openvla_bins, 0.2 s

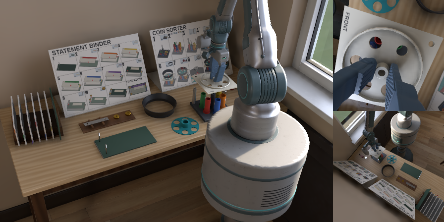R 209 -151 1736, -3 80 60, -40 -56 73, 21. Base. Camera 1076, 3 -81 -59

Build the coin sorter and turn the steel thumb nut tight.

128 130 130 128 128 128 27 128 128 128
